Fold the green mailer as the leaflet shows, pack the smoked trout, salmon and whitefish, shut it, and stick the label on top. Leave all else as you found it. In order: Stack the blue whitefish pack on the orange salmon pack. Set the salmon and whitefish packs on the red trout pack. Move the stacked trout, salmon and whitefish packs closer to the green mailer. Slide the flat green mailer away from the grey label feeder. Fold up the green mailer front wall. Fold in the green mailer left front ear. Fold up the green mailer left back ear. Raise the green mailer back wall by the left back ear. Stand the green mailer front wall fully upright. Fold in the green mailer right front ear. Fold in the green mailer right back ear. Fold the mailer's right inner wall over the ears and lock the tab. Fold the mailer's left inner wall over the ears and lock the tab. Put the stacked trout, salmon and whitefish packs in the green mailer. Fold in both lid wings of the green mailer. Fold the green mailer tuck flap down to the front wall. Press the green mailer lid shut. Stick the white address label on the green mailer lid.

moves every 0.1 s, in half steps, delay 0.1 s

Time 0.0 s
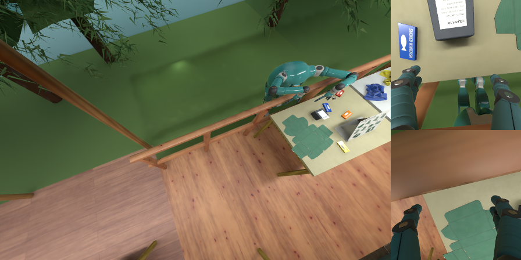C567 R769849477500600499598500519126t500425646i512574647m488574647e696805491 L864858487500600501402500482126t500575645i512426647m488426647e924810529

hold
R500492500e502506495 L500492500e500506496
R500472500497500499500e505510491 L500472500497500499500e498508494
R501454502e510506492 L500454500e494502496
R499448503498500501500e511494495 L499448503e491490499
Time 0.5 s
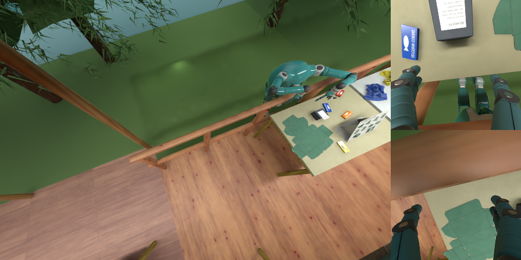C567 R769843477501600498598500519126t500425646i512574647m488574647e697806489 L864852487501600499402501482126t500575645i512426647m488426647e923811529

R498452501e510484503 L501452502e489480505
R499472498e509490507 L500472500e488484507
R501494497503500501500e509510501 L499494498503500501500e490502502
R501506497e507518497 L501508497e495514498
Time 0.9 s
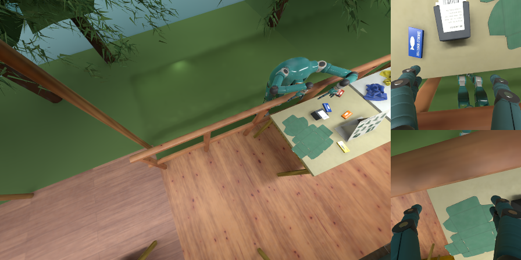C567 R769836477500600498598500519126t500425646i512574647m488574647e699804490 L864844487500600500402500482126t500575645i512426647m488426647e921808530

R499510498503500501500
hold
L498496501500500500500
L498498501
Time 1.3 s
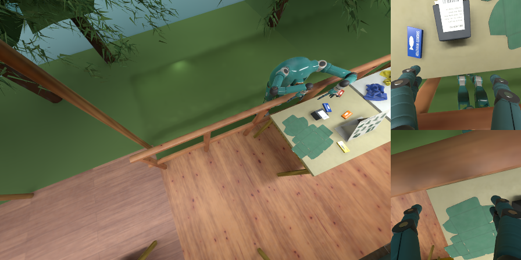C567 R769837477500600499598500519126t500425646i512574647m488574647e700807490 L864846487500600501402500482126t500575645i512426647m488426647e921810529

R502500499 L500498500
R505500496499502498500
R508502492496506495500
R510502487491508495500
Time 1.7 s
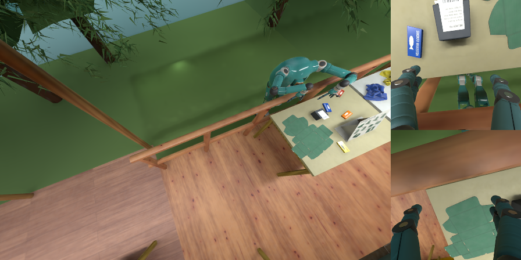C567 R770838476502600498599499517126t500425646i512574647m488574647e700807490 L864846487500600501402500482126t500575645i512426647m488426647e921810529

R512504482489510494500e495492504
R518504475487514490500e493488505
R522504469484516487500e492490506
R526504463481518484500e492492506
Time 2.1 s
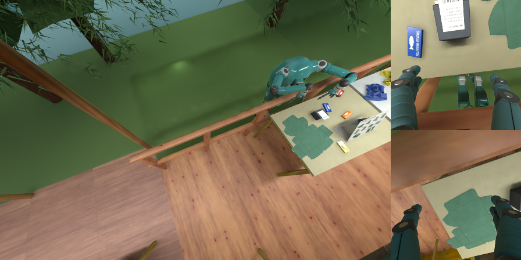C567 R774839471507599488599494508126t500425646i512574647m488574647e699805490 L864846487500600501402500482126t500575645i512426647m488426647e921810529

R527500456479518481500e490488508
R529500454476520478500e489490509
R531494448474520474500e487490510
R534488445472518473500e487488510
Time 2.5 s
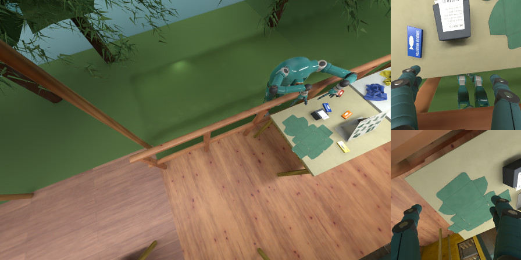C567 R780838460520593469597478496126t500425646i512574647m488574647e697803492 L864846487500600501402500482126t500575645i512426647m488426647e921810529

R534484445471516471500e487484512
R536478446469514467500e486482514
R537472448468510464500e483486516
R537466454470504463500e483486516
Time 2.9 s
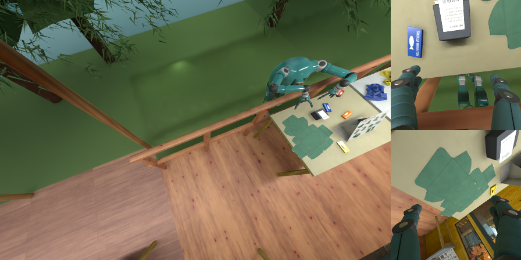C567 R788833448536577447589455494126t500425646i512574647m488574647e694799494 L864845487500600501402500482126t500575645i512426647m488426647e921810529

R537462463471500462500e481488517
R539456473471494460500e482486518
R539456488471488462500e480488519
R538456504476482462500e482484520
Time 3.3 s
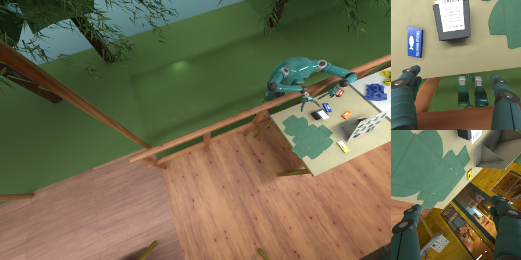C567 R798822442559548435570430512126t500425646i512574647m488574647e691797498 L864846487500600501402500482126t500575645i512426647m488426647e921810529

R538458519478474463500e481482523
R536462535482468466500e479486524
R534468551484462472500e481492521
R530462563484456476500e481486523
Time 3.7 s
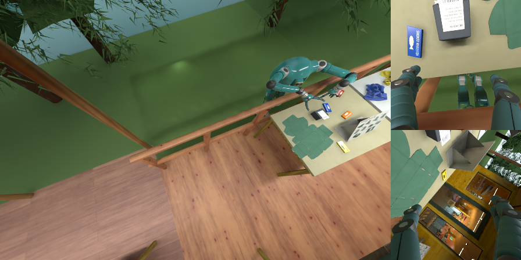C567 R805815449579526445550420533126t500425646i512574647m488574647e687793503 L864845487500600501402500482126t500575645i512426647m488426647e921810529

R525460572484452483500e483486522
R519452579482448488500e486486525
R510454582478446494500e487484521
R500460584474446500500e488482522
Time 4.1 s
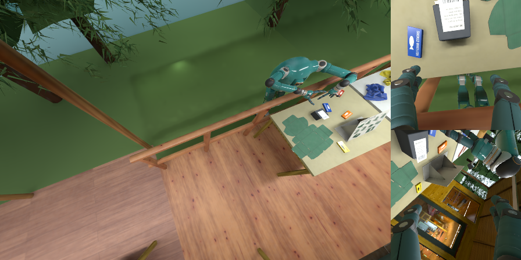C567 R810804468597513480523424561126t500425646i512574647m488574647e684790507 L864846487500600501402500482126t500575645i512426647m488426647e921810529

R490478586477448512500e493480520
R483496585482448520500e493484516
R477524581491452532500e499484509
R472548570500462543500e503486503
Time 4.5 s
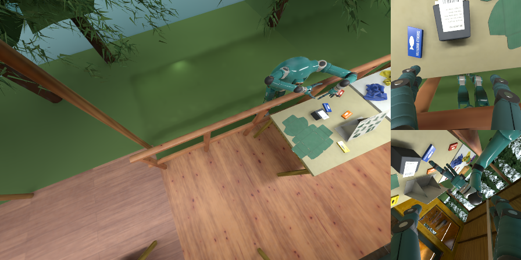C567 R806806487595530513511434574126t500425646i512574647m488574647e682787511 L864846487500600501402500482126t500575645i512426647m488426647e921810529

R470556553506474552500e510480498
R467562535509486555500e514484492
R463558520508496555500e514484492
R458556504505504554500e516484491
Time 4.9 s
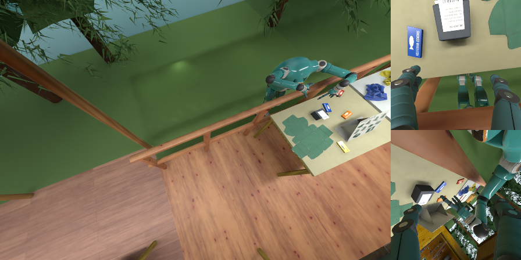C567 R798820493575563522531438572126t500425646i512574647m488574647e684783510 L864846487500600501402500482126t500575645i512426647m488426647e921810529

R456550492501512554500e517480493
R454544482497518551500e517482493
R453536474494522548500e513484495
R452528468490526545500e513486495
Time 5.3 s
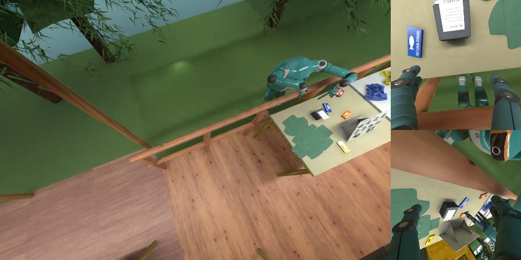C567 R787829489550586511561456566126t500425646i512574647m488574647e687780509 L864846487500600501402500482126t500575645i512426647m488426647e921810529

R452520463488528539500
R456512462486528534500
R461504462484528530500
R463500463485528526500
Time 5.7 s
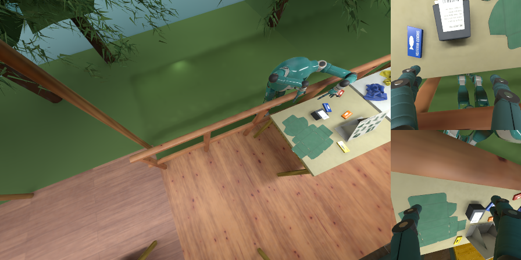C567 R777832480528596494582480554126t500425646i512574647m488574647e689777509 L864845487500600501402500482126t500575645i512426647m488426647e921810529

R467496466485526521500
R471494471486524519500
R476494473486520514500
R480494478489516511500e504502494
